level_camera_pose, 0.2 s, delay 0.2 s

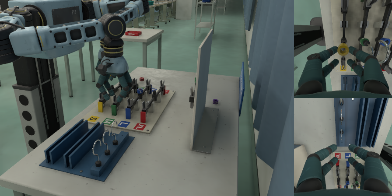R -103 332 777, -1 100 1, -95 -1 31, 26, tips 19 -21 131, 19 21 131, -19 21 131, -19 -21 131. L -173 384 1126, 0 100 1, 95 0 -32, 21, tips 18 19 131, 19 -19 131, -19 -19 131, -19 19 131. Base. Camera 523, 0 40 92, 100 0 0
R474583444499600501405499531026t500500500i500500500m500500500r500500500 L457596532500600501595500468021t500500500i500500500m500500500r500500500 B500500500

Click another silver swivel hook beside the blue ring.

R474606441500600500405500531026 L457603531500600500595500468006t501497499i500504498
